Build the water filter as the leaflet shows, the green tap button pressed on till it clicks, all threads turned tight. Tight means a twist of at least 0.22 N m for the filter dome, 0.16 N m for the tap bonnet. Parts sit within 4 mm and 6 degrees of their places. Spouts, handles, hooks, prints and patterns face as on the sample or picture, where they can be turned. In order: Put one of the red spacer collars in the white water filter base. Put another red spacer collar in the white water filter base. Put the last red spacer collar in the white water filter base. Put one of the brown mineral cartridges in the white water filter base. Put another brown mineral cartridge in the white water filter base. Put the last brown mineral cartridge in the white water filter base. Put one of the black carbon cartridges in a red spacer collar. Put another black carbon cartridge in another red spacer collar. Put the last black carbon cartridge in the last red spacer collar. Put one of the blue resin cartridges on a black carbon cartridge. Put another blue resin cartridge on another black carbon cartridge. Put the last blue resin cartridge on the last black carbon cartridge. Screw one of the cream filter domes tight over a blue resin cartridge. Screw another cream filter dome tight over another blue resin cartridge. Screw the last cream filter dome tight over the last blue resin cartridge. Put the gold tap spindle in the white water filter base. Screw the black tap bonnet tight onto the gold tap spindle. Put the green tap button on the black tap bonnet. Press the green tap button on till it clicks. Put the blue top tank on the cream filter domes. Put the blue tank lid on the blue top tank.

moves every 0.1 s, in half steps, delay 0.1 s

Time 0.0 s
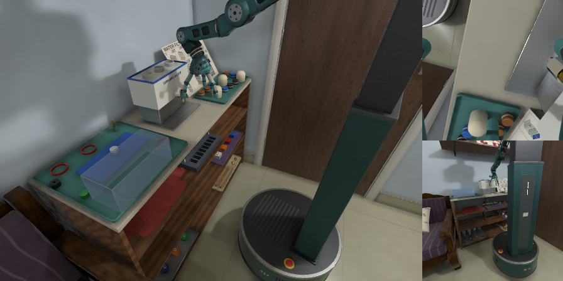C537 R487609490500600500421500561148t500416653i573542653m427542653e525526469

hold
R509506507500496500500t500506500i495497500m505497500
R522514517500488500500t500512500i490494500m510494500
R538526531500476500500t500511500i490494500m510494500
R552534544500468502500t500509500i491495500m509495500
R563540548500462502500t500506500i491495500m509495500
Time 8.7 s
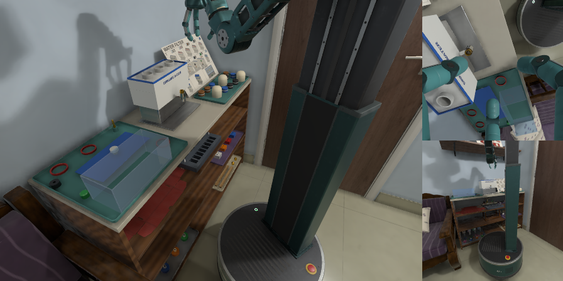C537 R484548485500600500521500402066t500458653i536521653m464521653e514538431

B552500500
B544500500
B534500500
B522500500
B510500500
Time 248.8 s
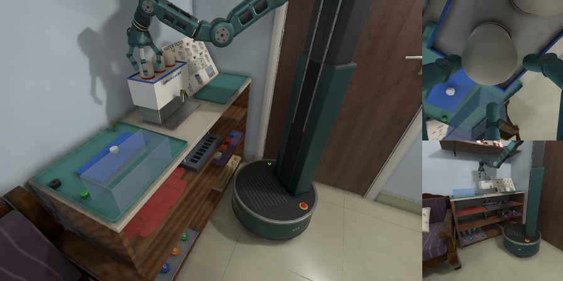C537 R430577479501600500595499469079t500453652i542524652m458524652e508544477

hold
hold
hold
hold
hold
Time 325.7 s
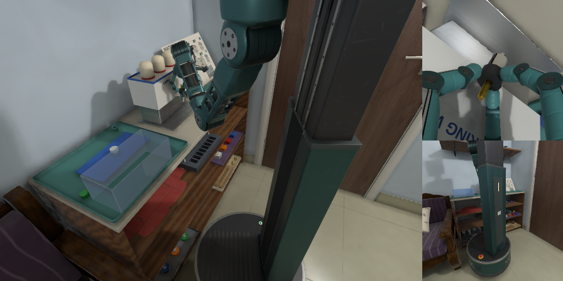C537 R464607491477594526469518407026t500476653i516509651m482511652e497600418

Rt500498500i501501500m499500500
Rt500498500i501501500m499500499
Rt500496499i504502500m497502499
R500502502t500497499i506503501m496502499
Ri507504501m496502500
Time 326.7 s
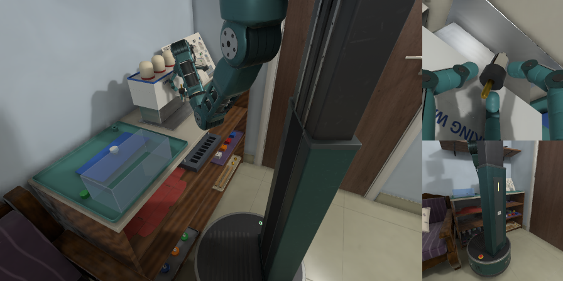C537 R464605492477594526467518407040t500472652i525514652m475514653e496600419

R501434478498492500500
R493452442498480500500
R482480410496470501500
R472504393496466499500
R464516392496464499500
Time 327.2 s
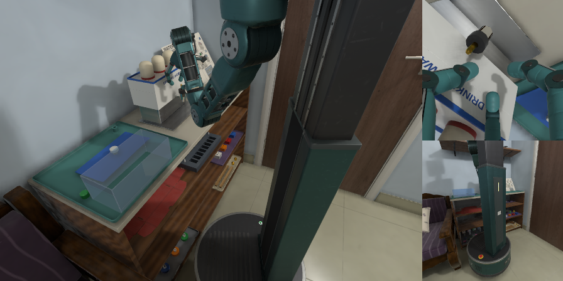C537 R462594478473594521482516403040t500472652i525514652m475514653e493598420

R457522397494464499500
R449522402494466497500
R442520407494468497500
R434518410494468497500
R430518410496468497500
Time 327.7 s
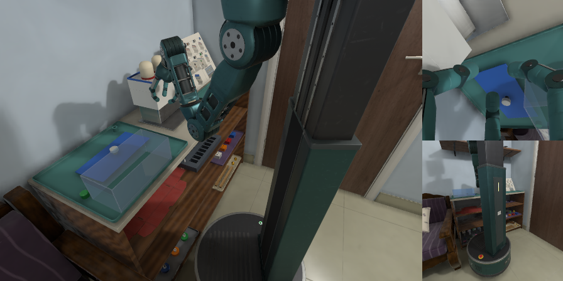C537 R449599451471595508512512402040t500472652i525514652m475514653e491604408

R428516412495468495500
R431516414495466495500
R431514414495464495500
R430514412495464495500
R428516412495464493500
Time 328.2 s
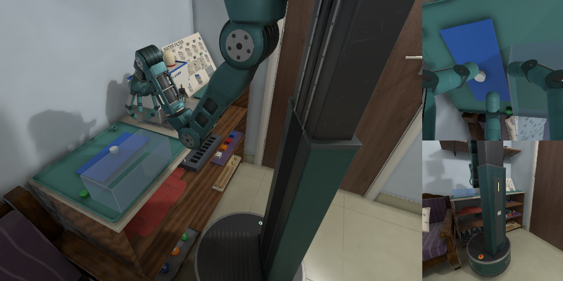C537 R430604428476597497542507410040t500472652i525514652m475514653e485604398

R427518415495464493500
R425518417497464494500
R423516417497466494500
R423518417497468494500
R423518419497470494500
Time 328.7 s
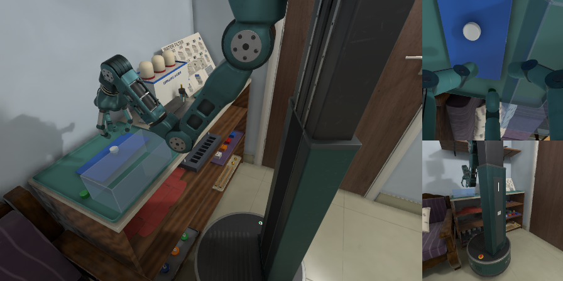C537 R411608405486598487569501428040t500472652i525514652m475514653e476601390

R427520419499470494500
R437522415499466494500
R449526416499464494500
R466526420501462496500
R480528424501462496500
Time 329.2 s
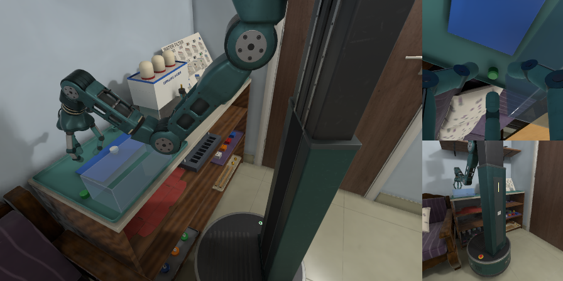C537 R395614383497599484587495452040t500472652i525514652m475514653e466595382

R495530428501462496500
R504534433502464498500
R508534449502472498500
R508532467500480498500
R504518485
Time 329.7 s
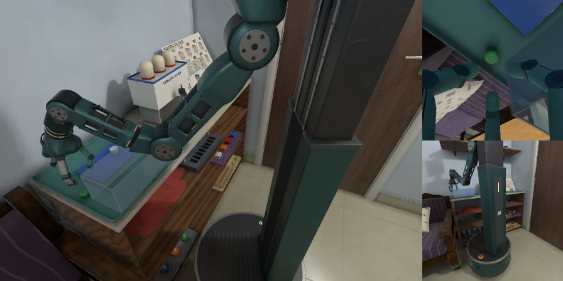C537 R394623367505599487598493480040t500472652i525514652m475514653e467595375

hold
hold
hold
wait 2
R500500502
hold
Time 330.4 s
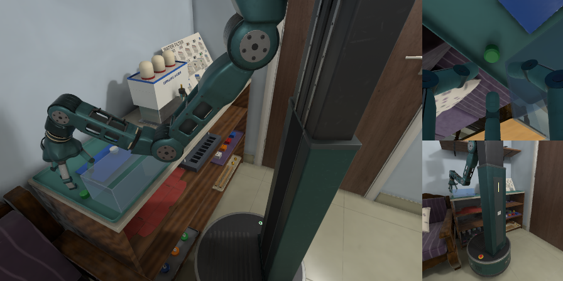C537 R395624366505599486598492483040t500472652i525514652m475514653e468596374

hold
hold
R498518500
R498538502t500508498i491495497m510494496
R498554502t500502500i499499500m502499500
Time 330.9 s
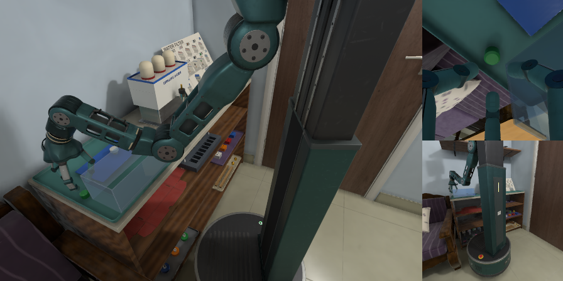C537 R394627366505599486598492483040t500472652i525514652m476514652e468596375

R498558500500498502500t500505499i494496498m507496498
R500550500t500514494i482490491m518490491
R500536500t500499501i501501501m498501501
R500518500
Rt500490504i510506505m489506505
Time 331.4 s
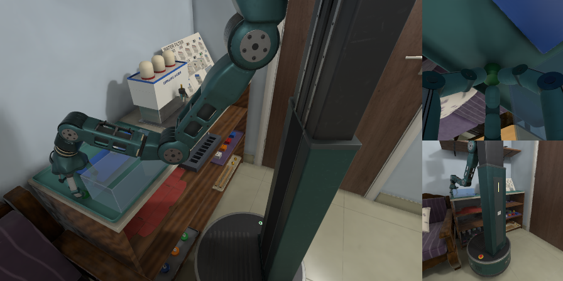C537 R394638366504599486598494484020t500481650i515509649m485509649e472599375

Ri506503503m493504503
Rt500498500i501501501m498501501
Rt500503500i498499500m503498500
Rt500505500i495497500m506497499
Rt500505500m506497499
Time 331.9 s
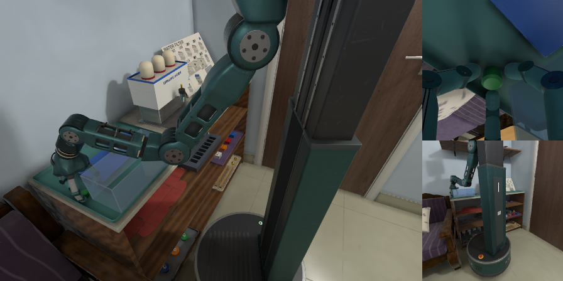C537 R394639366505599486598493484032t500476653i521512653m478512653e472599375

Rt500505500i495497500m505497500
Rt500505500i495497500m504497500
Rt500501500i495497500m500500499
Rt500504498i495497497m505497497
Rt500509496i489494494m511493494
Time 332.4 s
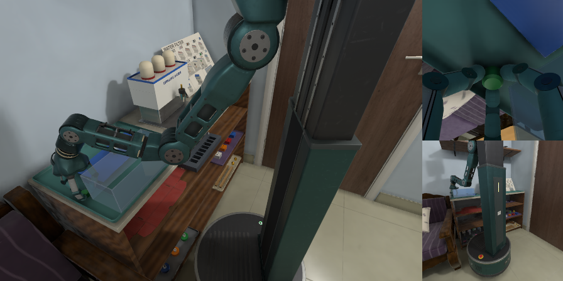C537 R394639366505599486598493484023t500480653i517510654m482510653e472599375

Rt500512494i486492491m515491492
Rt500510495i489494494m512493494
R500498500t500509496
R500480500
R499462504500502500500
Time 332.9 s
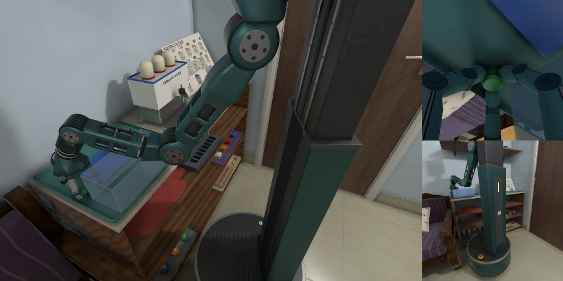C537 R394639366505599486598493484020t500481652i515509652m483510652e472599375

R490458519500514498500
R485464542499524496500
R499474569500528498500
R519484584500526500500
R531490573500520502500
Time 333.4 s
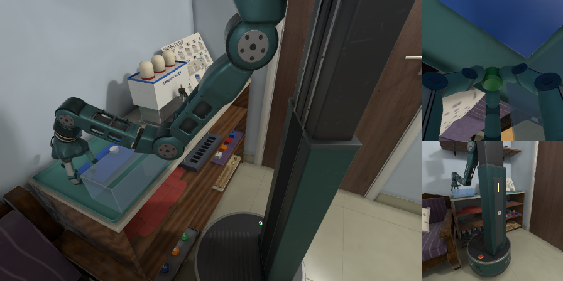C537 R393630377504599485594492468021t500481652i515509652m483510652e468597378

R528492549500510502500
R517496522t500510495m512492494
R505500505t500509496m511493495
Rm511493495
Rm511493495
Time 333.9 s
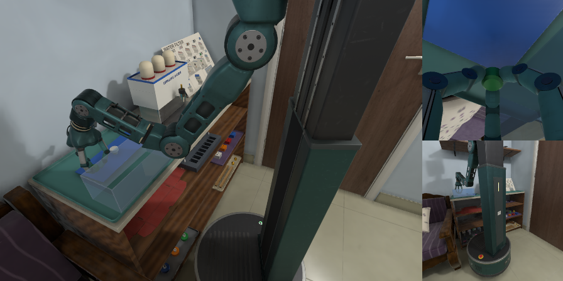C537 R398629385501599485592493461021t500481652i515509652m483510652e472600382

hold
R500494500e500494500
R500484500e500482500
R500470500e502470500
R500460500500502500500m511492494e500460500
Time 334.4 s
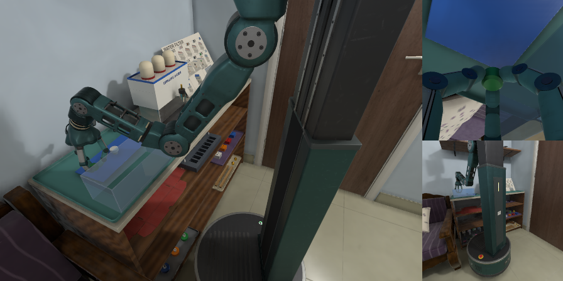C537 R398626385502599485592493462021t500481652i515509652m483510652e472598382

R502450500m511492494e498456500
R500448500m511492494e496454501
R500450500m511492494e498456500
R500454500i490495495m511492494e498456500
R500456500m511492495e500458500
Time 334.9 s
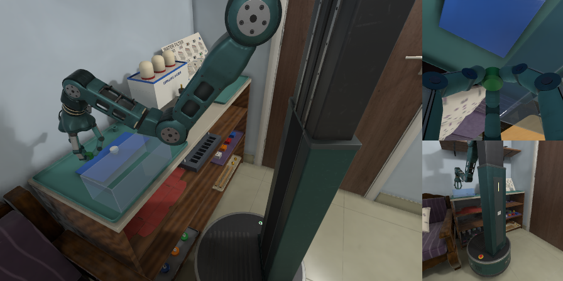C537 R398613385501599485592493461020t500481652i515509652m484510652e472587382

R500460500m511492495e500458500
R500460500m511492495e500458500
R500462500m511492494e502458500
R500456500m511492494e500456500
R500456500m511492494e500456500
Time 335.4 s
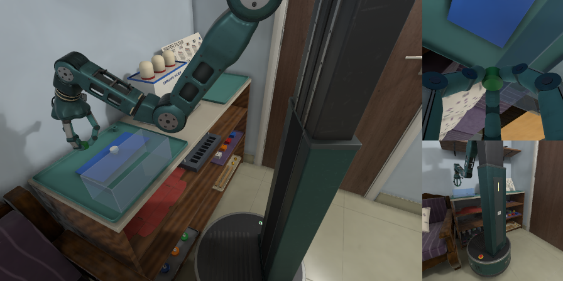C537 R398603385501599485592493461021t500481652i516509652m484509652e472576382

R500456500m511492494e500456500
R500458500m511492494e500456500
R500458500m511492494e500456500
R500456500m510492494e500456500
R500456500m510492494e500456500
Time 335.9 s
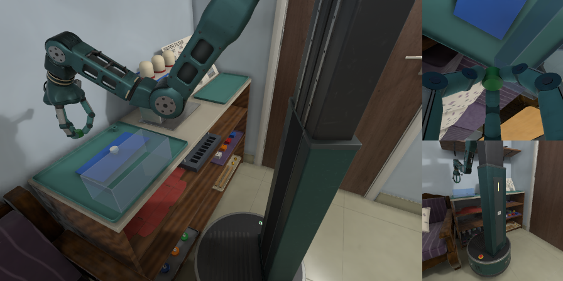C537 R398591385501599485592493461021t500481652i516509652m484509652e472564382

R500460500m511492494e502458500
R500472500i489494495m511491494e506462499
R500486500t500510496m511491494e504478499
Rm511491494
Rt500510495i488494494m512491494
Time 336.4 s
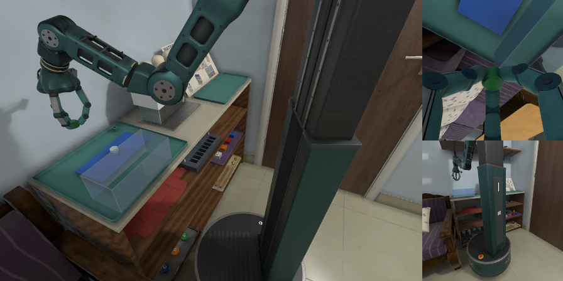C537 R398584385501599485592493461021t500481652i516509652m484509652e472554382

Rt500511495i488493494m512491494
Rm512490493
Ri487493493m513490493
R507498509500502500500i487493493m513490493
R517498524500506500500i487493493m513490493
R534498546500514500500t500512494i487493493m513490492
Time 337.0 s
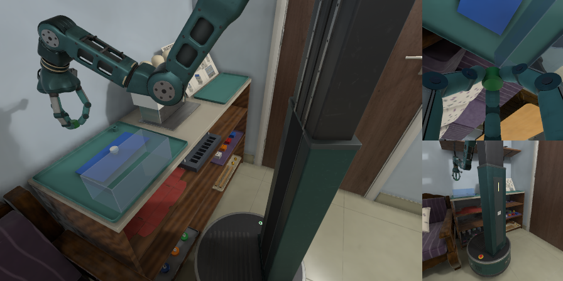C537 R398584386501599485592493460020t500481652i516509652m484509652e473555382

R549498568500522500500i487493493m513490492
R559498585500526500500i487493493m513490492
R564498593500528500500m513490493
R567498594502528500500i486492492m514489492
R564498593502530500500t499513494i485492492m515489491
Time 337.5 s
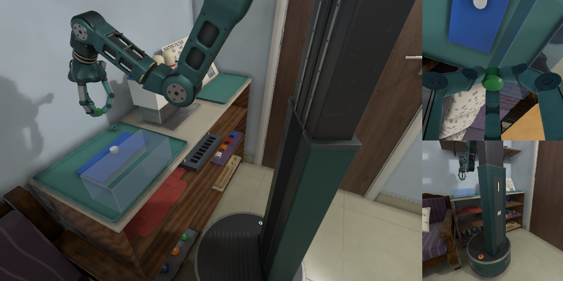C537 R411583404498599485582493444020t500482652i516509652m484509652e481559388

R564498593500530498500i485492492m515489491
R565498595500528498500i485492492m515489491
R567500594502528498500i485492492m515489491
R566498592502528500500i485492492m515489491
R564498593502530500500i485492492m515489491
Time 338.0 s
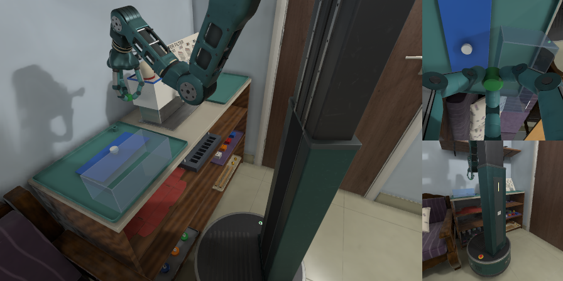C537 R428583429494599486565493424020t500482652i515509652m484509652e490562396

R564498593500530500500i485492492m515489491
R563500595500528500500i485492492m515488491
R561502595502528500500i485492492m515488491
R557504598502528498500i485492492m515488491
R553506600500528498500i485492492m515488491
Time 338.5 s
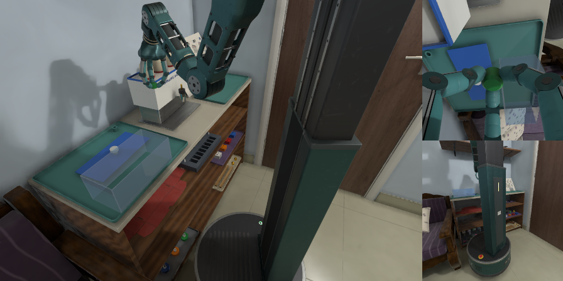C537 R445583453490599488543493410020t500482652i515509652m484509652e496561404

R549506603500528500500i485492492m514488491
R547506603502526500500i485492492m514488491
R545510601502526500500t499513494i485492492m514488491
R541514598502526500500t499513494i485492492m514488491
R533518581502522500500t499513494i485492492m514488491
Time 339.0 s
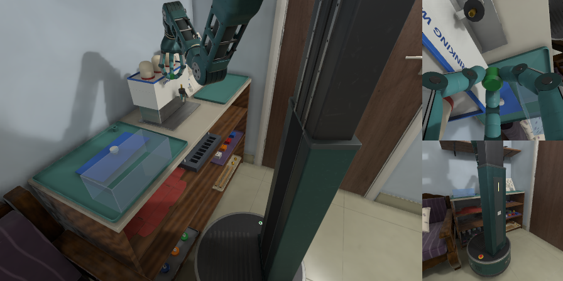C537 R458585480488599490519492402020t500482652i515509652m484509652e498556417

R521520554502514500500t499513494m514488492
R510518527t499513494m514488492
R503508510502502500500t499513494m514488492
R500502500t499513494i485492492m514488491
Rt499513494i485492492m515488491
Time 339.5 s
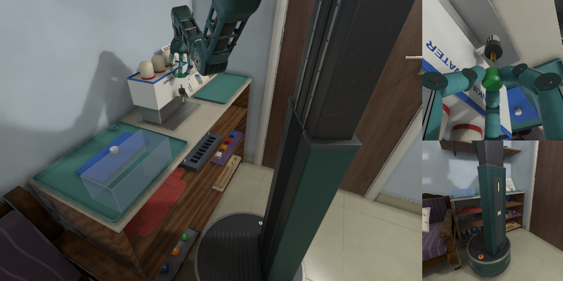C537 R463589493487599492508493401020t500482652i515509652m484509652e499553424

Rt499513494i485492492m515488491
Rt499513494i485492493m514488492
R500502500t499513494i486492493m514488492
R500510500502500500500t499513494m514488491
R500520498504500499500t499513494i485492492m515488491
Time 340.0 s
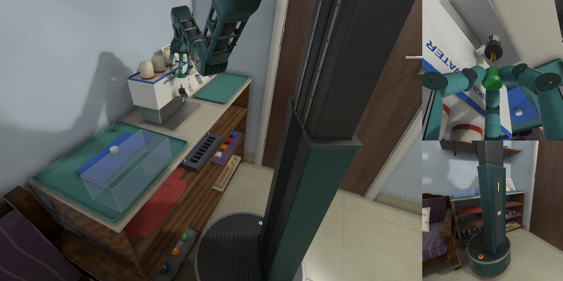C537 R463589493487599492508493401020t500482652i516509652m484509652e499553423

R502526498506500499500t499513494i485492492m515488491
R502526498t499513494i485492492m514488491
R500522500502500502500t499513494i485492492m514488491
R500516500t499513494i485492492m514488491
R500512500t499513494i485492492m514488491
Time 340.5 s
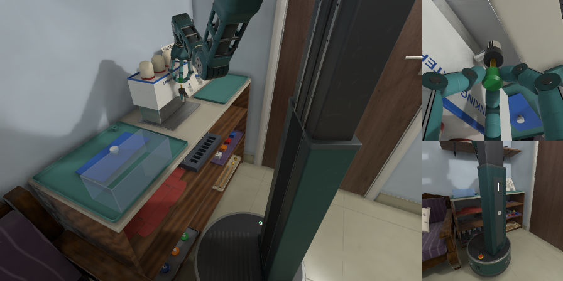C537 R463595493487599495508496400020t500482652i516509652m484509652e500555421

R500508500t499513494i485492492m514488491
R500506500t499513494i485492492m514488491
R500506500t499513494m514488492
R500508500t499513494m514488492
R500508500t499513494m514488492
